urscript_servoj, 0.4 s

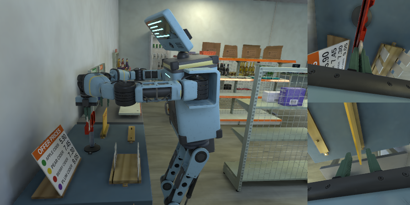R joints 90 47 -80 87 -98 91 129, 520 -302 201, 1 0 -100, 100 1 1, 35. L joints 96 11 -82 62 83 -94 -39, 562 66 233, 0 -1 -100, -100 0 0, 4. Torso joints 506. Base. Camera 313 1137 619, -11 -96 -26, -99 10 4
servoj([1.5628, 0.8118, -1.4016, 1.5109, -1.7122, 1.5865, 2.2486]) # right
rq_move(175) # right
servoj([1.6705, 0.1928, -1.4380, 1.0891, 1.4519, -1.6341, -0.6826]) # left
rq_move(247) # left
set_torso([0.506])
set_base([0.000, 0.000, 0.0000])

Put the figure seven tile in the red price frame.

servoj([1.5638, 0.8112, -1.4013, 1.5103, -1.7121, 1.5872, 2.2484]) # right
servoj([1.6684, 0.1935, -1.4400, 1.0919, 1.4485, -1.6308, -0.6809]) # left
rq_move(205) # left
